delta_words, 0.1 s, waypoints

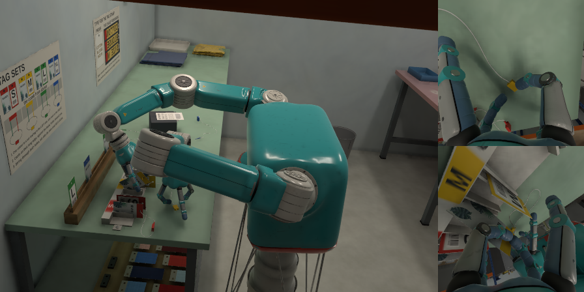R -184 719 1118, 56 82 -11, 82 -57 -5, 0, tips 0 -6 110, 75 0 122, 0 6 111, -76 0 122. L -77 768 1062, 0 100 1, 92 -1 39, 24, tips 0 18 111, 97 0 108, 0 -19 112, -95 0 110. Base. Camera 788, 4 46 89, 100 -8 0

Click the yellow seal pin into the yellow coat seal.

R away 1 tipaway 0 open 1t500505495i500500500m500494496r501500500 L left 1 down 11 tipnear 1 ccw 1 close 1t500500500i499500500m500500500r498500499 B500500501
